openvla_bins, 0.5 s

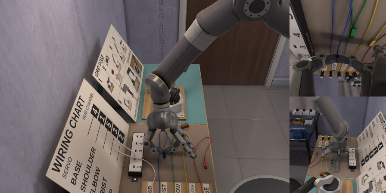R 74 210 1026, 8 94 33, 100 -7 -5, 4, tips 0 -16 158, 30 105 172, 0 11 160, -30 104 173. Camera 888, -5 -75 -66

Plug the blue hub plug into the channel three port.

118 110 131 171 72 132 0 128 130 126 128 124 130 128 124 125 128 128 128
